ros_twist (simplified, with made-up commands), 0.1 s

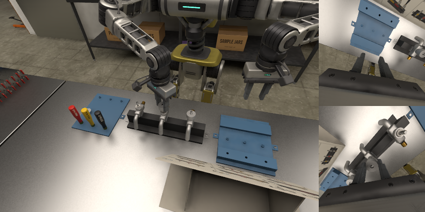R 482 11 1002, 0 0 -100, -47 -88 0, 33. L 378 313 1057, 0 0 -100, 29 -96 0, 40. Base. Camera 896 223 1498, -60 -33 -73, -40 91 -8

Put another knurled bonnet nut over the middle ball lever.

right_twist: {linear: {x: 0.001, y: 0.001, z: -0.059}, angular: {x: 0.00, y: 0.00, z: 0.00}}
right_gripper: {position: 0.001}
left_twist: {linear: {x: 0.000, y: 0.000, z: 0.000}, angular: {x: 0.00, y: 0.00, z: 0.00}}
left_gripper: {position: 0.040}
cmd_vel: {linear: {x: 0.000, y: 0.000}, angular: {z: 0.00}}
